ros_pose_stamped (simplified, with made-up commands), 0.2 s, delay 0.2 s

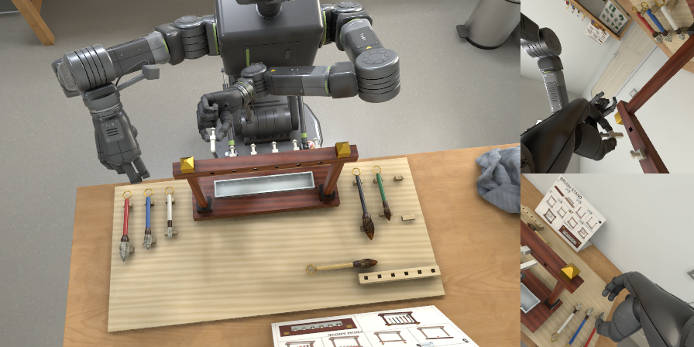R 522 -332 324, -1 0 -100, 99 17 -1, 40, tips 15 19 124, 24 75 125, 6 74 125, -10 40 66, -21 39 59. L 463 -175 300, 94 -6 34, 8 100 -2, 3, tips 15 -33 125, 16 -57 126, 6 -44 65, -10 -42 58, -22 -41 53. Base. Camera 919 -103 1090, -41 3 -91, 11 99 -2
right_pose: {position: {x: 0.5217, y: -0.3323, z: 0.3238}, orientation: {x: -0.643, y: -0.765, z: 0.002, w: 0.002}}
right_gripper: {position: 0.0402}
right_thumb: {thumb_x: 0.0147, thumb_y: 0.0191, thumb_z: 0.1242}
right_index: {index_x: 0.0240, index_y: 0.0746, index_z: 0.1254}
right_middle: {middle_x: 0.0065, middle_y: 0.0739, middle_z: 0.1250}
right_ring: {ring_x: -0.0099, ring_y: 0.0403, ring_z: 0.0660}
right_little: {little_x: -0.0210, little_y: 0.0387, little_z: 0.0594}
left_pose: {position: {x: 0.4626, y: -0.1754, z: 0.3001}, orientation: {x: 0.014, y: 0.576, z: -0.037, w: 0.816}}
left_gripper: {position: 0.0025}
left_thumb: {thumb_x: 0.0148, thumb_y: -0.0328, thumb_z: 0.1246}
left_index: {index_x: 0.0160, index_y: -0.0567, index_z: 0.1257}
left_middle: {middle_x: 0.0065, middle_y: -0.0439, middle_z: 0.0654}
left_ring: {ring_x: -0.0101, ring_y: -0.0419, ring_z: 0.0583}
left_little: {little_x: -0.0216, little_y: -0.0414, little_z: 0.0529}
base: {forward: 0.0000, left: 0.0000, turn_left: 0.000}

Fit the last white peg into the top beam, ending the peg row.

right_pose: {position: {x: 0.5213, y: -0.3320, z: 0.3238}, orientation: {x: -0.644, y: -0.765, z: 0.002, w: 0.002}}
right_thumb: {thumb_x: 0.0148, thumb_y: 0.0190, thumb_z: 0.1242}
right_index: {index_x: 0.0239, index_y: 0.0739, index_z: 0.1253}
right_ring: {ring_x: -0.0100, ring_y: 0.0403, ring_z: 0.0657}
right_little: {little_x: -0.0215, little_y: 0.0393, little_z: 0.0590}
left_pose: {position: {x: 0.4654, y: -0.1812, z: 0.2827}, orientation: {x: 0.022, y: 0.572, z: -0.032, w: 0.819}}
left_gripper: {position: 0.0000}
left_thumb: {thumb_x: 0.0158, thumb_y: -0.0395, thumb_z: 0.1227}
left_index: {index_x: 0.0171, index_y: -0.0496, index_z: 0.1232}
left_middle: {middle_x: 0.0064, middle_y: -0.0441, middle_z: 0.0647}
left_ring: {ring_x: -0.0102, ring_y: -0.0418, ring_z: 0.0583}
left_little: {little_x: -0.0211, little_y: -0.0415, little_z: 0.0531}
